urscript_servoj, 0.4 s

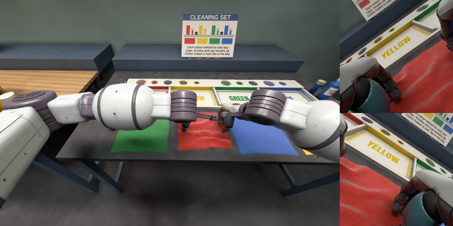R joints 84 68 -61 135 42 -81 69, 606 -257 41, -2 0 -100, 100 -8 -2, 31, tips 22 32 154, 30 84 155, 6 84 155. L joints 106 28 -86 125 39 -95 89, 611 -68 40, 0 0 -100, -100 7 0, 30, tips 22 -33 153, 30 -83 155, 6 -83 154. Torso joints 351. Base. Head 0 46. Camera 241 0 502, 70 0 -72, 0 -100 0
servoj([1.4740, 1.1891, -1.0622, 2.3563, 0.7342, -1.4113, 1.1973]) # right
rq_move(189) # right
set_thumb([0.022, 0.032, 0.154]) # right
set_index([0.030, 0.084, 0.155]) # right
set_middle([0.006, 0.084, 0.155]) # right
servoj([1.8549, 0.4883, -1.5032, 2.1833, 0.6763, -1.6565, 1.5454]) # left
rq_move(190) # left
set_thumb([0.022, -0.033, 0.153]) # left
set_index([0.030, -0.083, 0.155]) # left
set_middle([0.006, -0.083, 0.154]) # left
set_torso([0.351])
set_base([0.000, 0.000, 0.0000])
set_head([-0.0008, 0.7986])

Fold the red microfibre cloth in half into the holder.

servoj([1.4593, 1.2075, -1.0634, 2.3842, 0.7034, -1.3978, 1.2191]) # right
set_thumb([0.022, 0.033, 0.154]) # right
set_index([0.030, 0.083, 0.155]) # right
servoj([1.8550, 0.4881, -1.5036, 2.1838, 0.6759, -1.6577, 1.5458]) # left
rq_move(191) # left
set_thumb([0.022, -0.032, 0.153]) # left
set_index([0.030, -0.083, 0.154]) # left
set_head([0.0009, 0.7986])
